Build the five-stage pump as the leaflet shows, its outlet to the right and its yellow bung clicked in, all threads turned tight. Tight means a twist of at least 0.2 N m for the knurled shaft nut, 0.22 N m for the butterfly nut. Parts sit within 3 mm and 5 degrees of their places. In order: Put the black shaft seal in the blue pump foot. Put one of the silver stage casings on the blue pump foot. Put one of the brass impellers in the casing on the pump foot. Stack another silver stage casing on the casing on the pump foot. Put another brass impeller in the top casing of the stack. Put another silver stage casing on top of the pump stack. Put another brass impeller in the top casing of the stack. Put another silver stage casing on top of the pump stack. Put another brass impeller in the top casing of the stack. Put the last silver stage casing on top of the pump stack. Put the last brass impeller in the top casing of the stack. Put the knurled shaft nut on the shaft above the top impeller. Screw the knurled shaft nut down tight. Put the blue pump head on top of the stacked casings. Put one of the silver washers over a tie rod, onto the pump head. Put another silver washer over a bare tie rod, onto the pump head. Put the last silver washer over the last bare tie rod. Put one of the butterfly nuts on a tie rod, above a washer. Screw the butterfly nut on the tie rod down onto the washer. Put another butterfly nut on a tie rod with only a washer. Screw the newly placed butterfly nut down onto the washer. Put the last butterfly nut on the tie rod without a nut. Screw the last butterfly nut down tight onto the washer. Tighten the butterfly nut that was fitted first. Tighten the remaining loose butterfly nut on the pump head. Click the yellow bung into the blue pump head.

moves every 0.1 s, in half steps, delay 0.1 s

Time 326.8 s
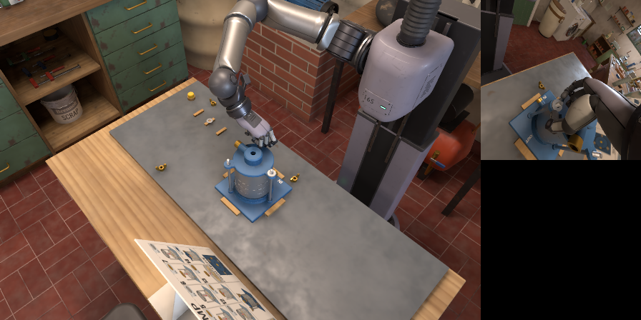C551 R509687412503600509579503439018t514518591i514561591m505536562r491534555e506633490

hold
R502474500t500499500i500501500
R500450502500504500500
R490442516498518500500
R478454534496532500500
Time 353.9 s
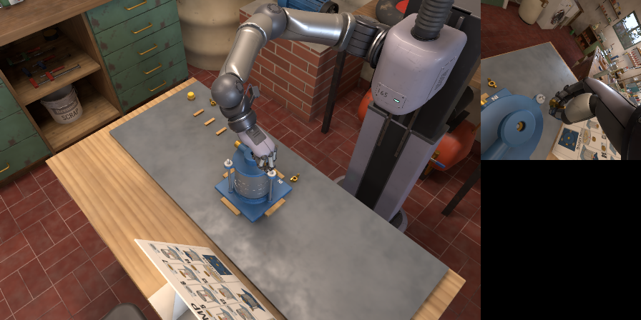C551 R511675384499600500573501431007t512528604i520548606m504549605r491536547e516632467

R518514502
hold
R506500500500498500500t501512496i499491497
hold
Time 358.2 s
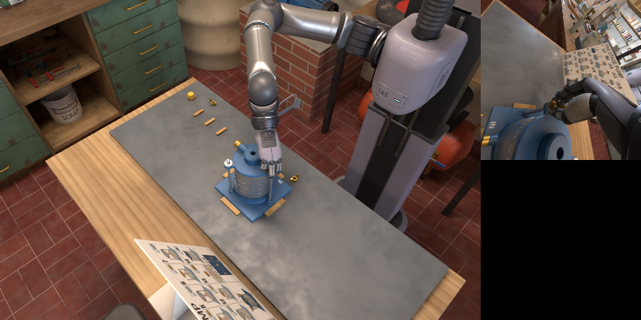C551 R515682385499600502503502400007t512529604i520548605m505550605r491536547e515634481

R500498500496634502500
R500498500496638502500e522450432
R500498502498640504500
R500498502498642504500
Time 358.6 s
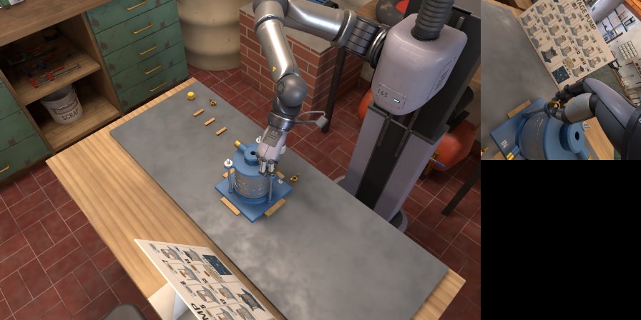C551 R515682384501600501437501422007t512529604i520547605m505550605r491536547e518626476

R500498502500644504500e536472388
R500498502500642504500t502510497i499493498
R500498502500642502500t502508497i499494498m500496498
R502498502500640502500t502509498
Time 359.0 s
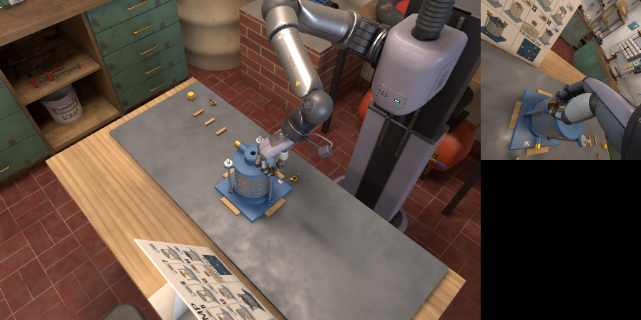C551 R515682384501600500401501489007t512528604i520547605m505549604r491536547e523620460

R504498502500610502500t502511497e542500418
R504498502500568504500t503513496i499494498m500496498
Rt503513496m500495498
R504498504500510502500t503512496
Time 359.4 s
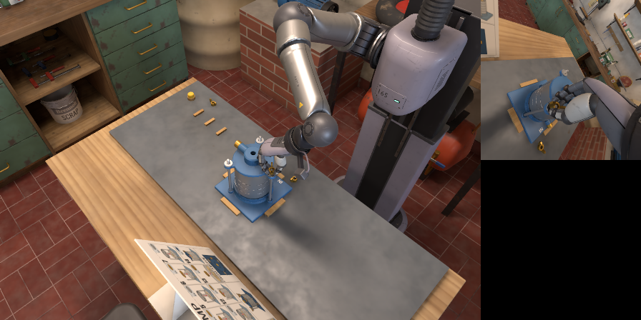C551 R514682384500600500415500552007t511528604i520547605m505549604r491536547e529620445

Rt503511497
R502498502t503512496
Rt503513495i498493497m500494497
Rt503512496m500495498
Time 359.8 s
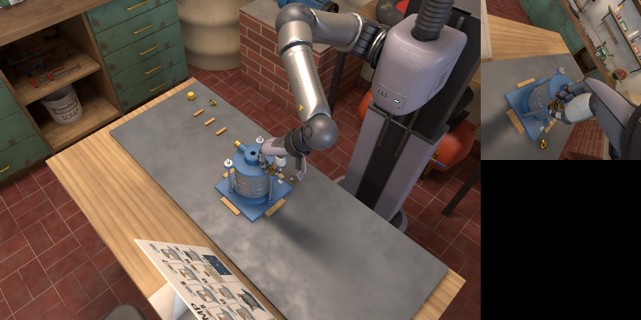C551 R515682384500600500416500554007t512528604i521547605m505549604r491536547e530620445

Rt501505499i499497499m500498499
Rt500499500i500501500m500501500
Rt500498500i500502500m500502500
Rt500497500i500503500m500503500
hold
Rt500499500m500501500
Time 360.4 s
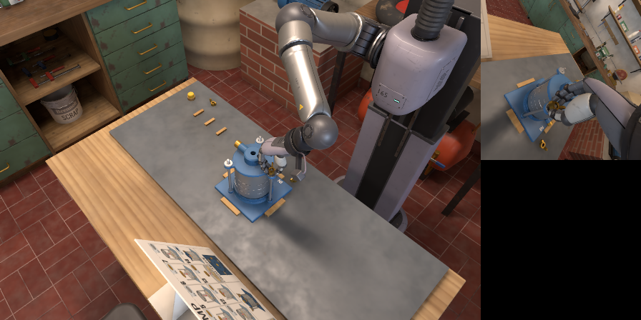C551 R514682385500600500416500554013t512525604i521549605m505552604r491536547e530620445

R502496500t500501500i500502500
R502492500i500504500m500501500r500499504
R502478498t501501500
R504460498500498500500i499502500r500499504e518470502
R504458498500470500500r500499504
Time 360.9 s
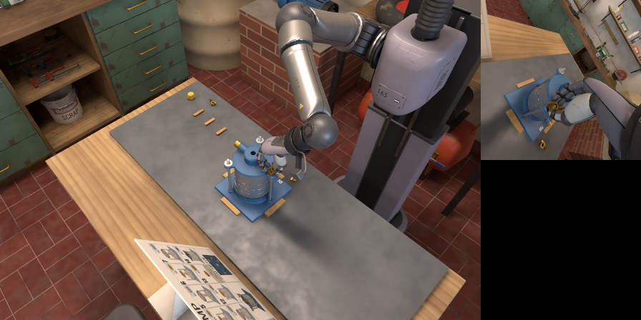C551 R514680385500600500416500554016t512525604i521553605m505553605r492535550e530619445

R502470498500430500500m500500501r500499504
R502486500500394500500
R502494502500374500500r500499502e464488598
R502498502500368500500
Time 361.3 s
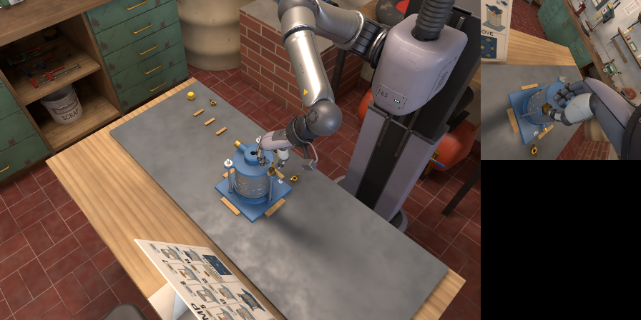C551 R514676384500600500404500528016t513525604i520554605m505553605r492534554e530614451

R504498500500364500500e452520612
R504498500500364500500
R504498500500364500500e458546604
R504498500500364500500
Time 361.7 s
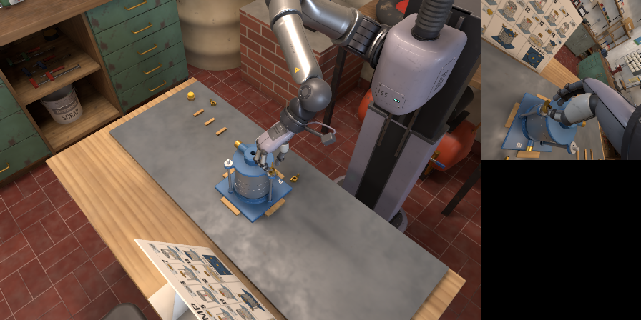C551 R515676384500600501414501449015t513525604i520554605m505553606r492533555e522617472

R502498500498364500500
R500496500498366500500e470566552
R500496498498368500500
R500498498498368500500
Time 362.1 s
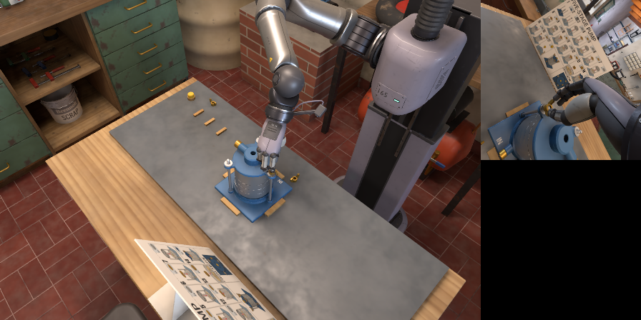C551 R515676384500600502462502407015t513525604i520554605m505553606r492533555e518624480

R500498498498366500500
R500498498496364500500e482564448
R502498498496362498500
R504498498496386498500
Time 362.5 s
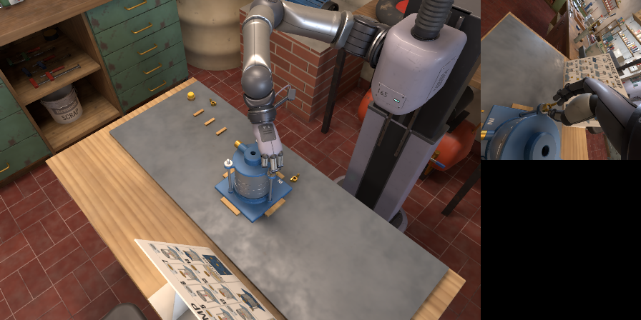C551 R514676385499600502532502405015t513525604i520554605m505553606r492533555e515634478

R504498498496426498500
hold
hold
R504498502
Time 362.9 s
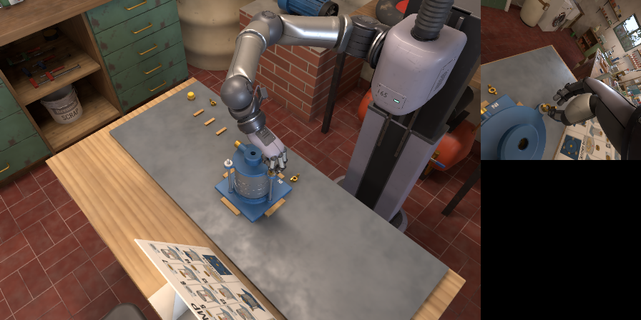C551 R514676384500600500573500432015t513525604i520554605m505553606r492533555e514638469

hold
hold
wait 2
R504514500502500500500
R504528500502508500500
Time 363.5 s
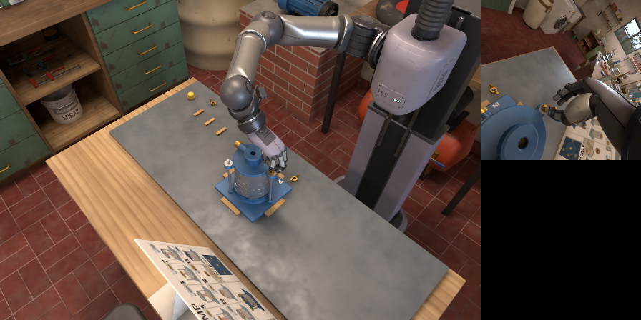C551 R515676384500600500574500433015t513525604i520554605m505553606r492533555e514638469

R504530498502544500500
R502518498502588502500e498486562
R502504500500620502500
R504498502498634502500
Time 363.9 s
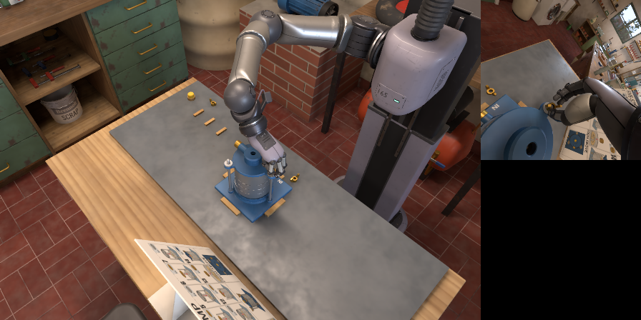C551 R515680384500600502561502420016t513525604i520554605m506554606r492533555e514638472

R504498500496632500500e530404542
R504498498496628500500m499498499e552368508
R502498500496626500500
R500496502496626502500m499497498
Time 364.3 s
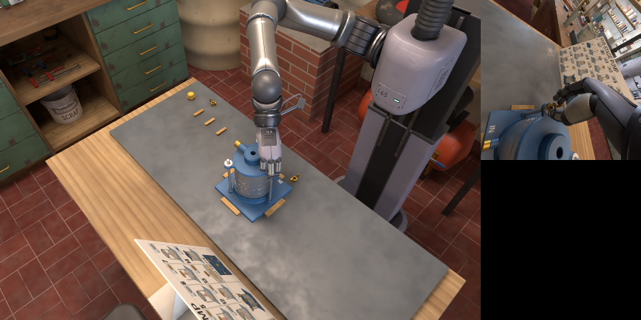C551 R515680384500600502486502401017t512525604i520554605m505555606r492533555e520620479

R500496502498630502500
R498496502498636502500e568422416
R498496502498642504500m500496499
R500496500498646504500
